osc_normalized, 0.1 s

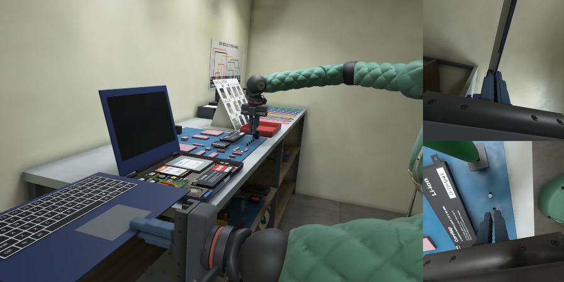R 737 -397 59, 0 0 -100, -100 0 0, 6. L 654 613 88, 100 0 0, 0 0 100, 3. Base. Camera 391 999 343, 35 -91 -23, -93 -37 6

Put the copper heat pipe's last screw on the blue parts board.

[0.000, 0.007, -0.036, 0.000, 0.000, 0.000, 1.00, 0.000, 0.000, 0.000, 0.000, 0.000, 0.000, 1.00, 0.000, 0.000, 0.000]
